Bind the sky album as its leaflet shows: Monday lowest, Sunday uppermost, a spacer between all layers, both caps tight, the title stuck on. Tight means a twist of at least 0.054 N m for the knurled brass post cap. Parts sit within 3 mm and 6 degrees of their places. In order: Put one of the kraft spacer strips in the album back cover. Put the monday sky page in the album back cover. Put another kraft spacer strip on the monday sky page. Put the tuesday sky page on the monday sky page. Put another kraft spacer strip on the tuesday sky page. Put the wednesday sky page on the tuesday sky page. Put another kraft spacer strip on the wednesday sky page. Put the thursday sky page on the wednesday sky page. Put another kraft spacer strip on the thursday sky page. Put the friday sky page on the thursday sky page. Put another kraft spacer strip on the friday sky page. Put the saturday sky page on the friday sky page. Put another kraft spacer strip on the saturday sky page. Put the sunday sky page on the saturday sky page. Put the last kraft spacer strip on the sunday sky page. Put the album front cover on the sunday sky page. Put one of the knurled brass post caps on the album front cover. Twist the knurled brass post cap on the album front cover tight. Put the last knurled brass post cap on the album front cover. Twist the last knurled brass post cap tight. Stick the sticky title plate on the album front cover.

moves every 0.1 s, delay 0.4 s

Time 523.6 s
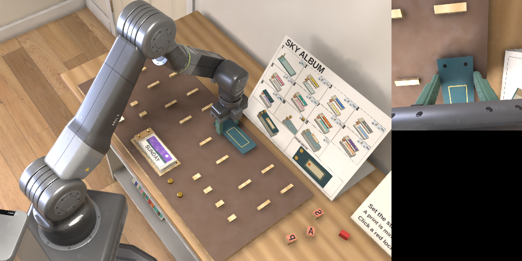C553 R526795477500600500581500559057e473666447

R484476495500500500500
R473476491
R461482487500501500500
R454489485
R451494484
R450497484
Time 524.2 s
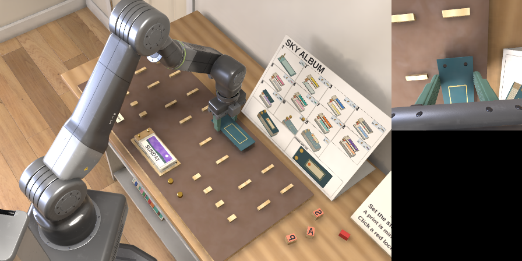C553 R522786476500600500581500559057e466658442

R450499484
R451500484
R451501484
R452502484
R454502485
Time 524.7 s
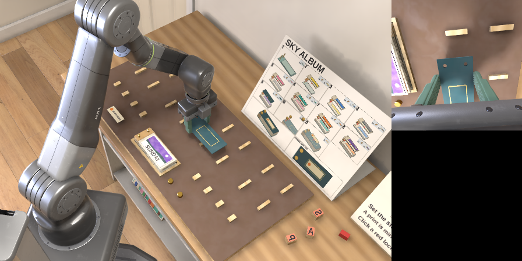C553 R497782468501600500581499559057e451647437

R462502488
R473501491500501501500
R485501495
R494500498
hold
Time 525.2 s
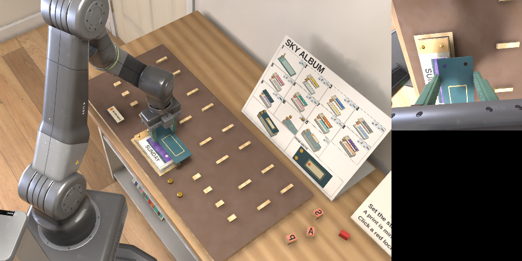C553 R473783461501600500581499559057e440642434

hold
hold
hold
hold
R500500499
hold
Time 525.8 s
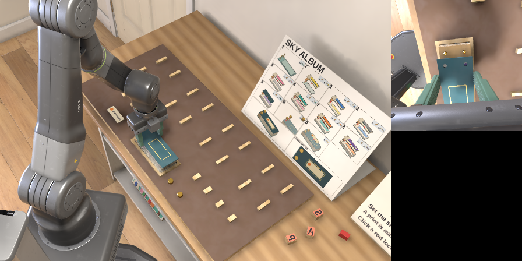C553 R466784458500600500582500558057e436641434

hold
R500499500
hold
R498500502
R494502506
R493503508
R495504507
R497505504
R499505501
R500504499
R500503499
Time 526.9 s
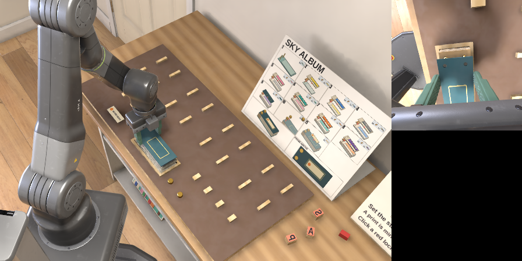C553 R464785461500600500582500558057e436642436

R499504499
R499506499
R500506499500500500515
R500503500
hold
